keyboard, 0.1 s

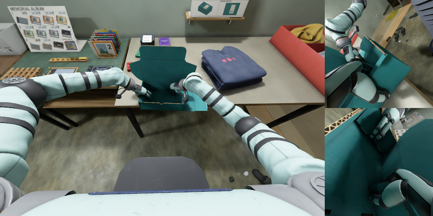R 81 544 447, 12 97 23, -86 -1 52, 0, tips 15 30 104, 17 41 105, 3 42 103. L -113 531 399, 1 98 17, -100 1 5, 41, tips 13 -20 105, 17 -78 106, 3 -69 106. Base. Head -1 52. Camera 1360, 0 85 52, 100 0 0

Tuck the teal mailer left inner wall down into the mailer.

L> x10 thumb 1 -9 -3 index 0 8 0 middle 0 4 -1
